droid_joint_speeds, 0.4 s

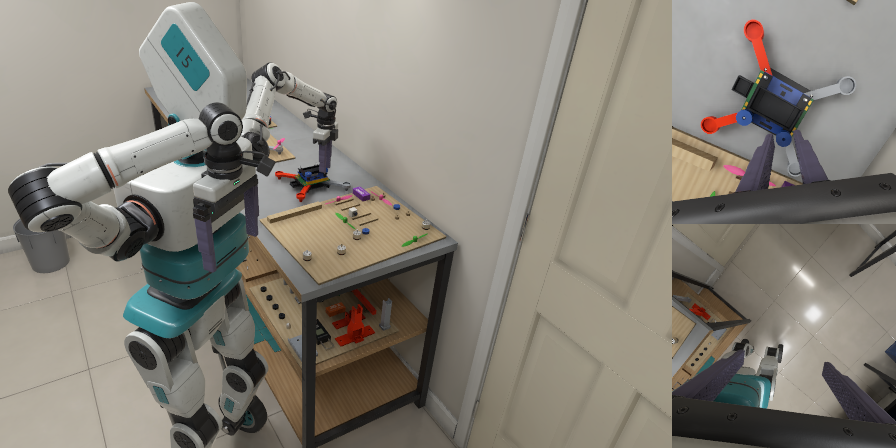R joints 155 42 -113 106 -39 102 -121, 318 -194 403, 0 0 -100, 0 -100 0, 128. L joints 42 124 -98 69 -42 59 113, 18 764 87, 0 0 -100, -6 100 0, 32. Torso joints 395. Base. Camera 881 -875 1020, -37 75 -54, 89 46 3

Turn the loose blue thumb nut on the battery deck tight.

[0.00, 0.00, 0.00, 0.01, 0.00, -0.01, 0.00, 0.00, -0.40, -0.04, -0.01, 0.00, 0.45, -0.15, 1.75, 0.75, 0.003, 0.000, 0.000, 0.000]
